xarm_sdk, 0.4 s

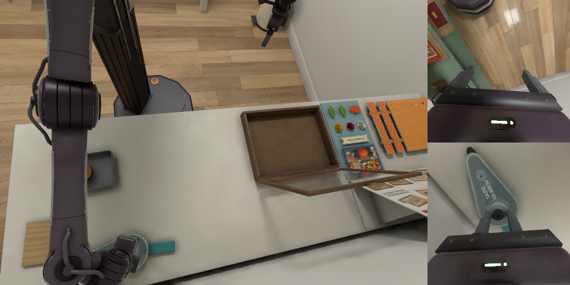R 281 -724 59, 0 -1 -100, -7 100 -1, 37. L 481 286 48, 0 0 -100, 0 100 0, 110. Base. Camera 365 -578 777, 6 35 -94, 94 31 17
right.set_servo_cartesian([281.2, -723.5, 59.0, -179.6, -0.2, -176.2])
right.set_gripper_position(282)
left.set_servo_cartesian([480.7, 286.0, 48.3, 179.9, -0.1, -180.0])
left.set_gripper_position(850)
base.move(0.0, 0.0, 0.0)

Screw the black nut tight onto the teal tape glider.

right.set_servo_cartesian([280.8, -724.1, 59.6, -180.0, 0.1, -125.6])
left.set_servo_cartesian([480.5, 286.1, 48.3, 180.0, -0.1, -180.0])
base.move(-0.2, 0.0, 0.0)
